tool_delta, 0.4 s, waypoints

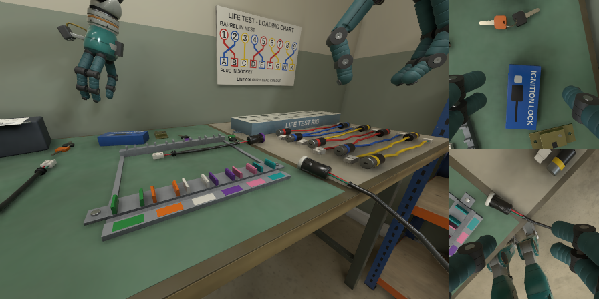R 207 -24 242, 0 100 0, 95 0 -31, 51, tips 0 -35 145, 12 33 146, -12 33 147. L -322 7 442, -26 96 -4, -18 0 98, 72, tips 0 45 145, 12 -43 146, -12 -44 146. Base. Head -4 20. Camera 943, 0 34 94, 100 0 0

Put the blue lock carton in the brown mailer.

R500500500500500500499t500501500i500500500m500500499 L445504569500500501501t500500500i500500500m500500500 B500500500
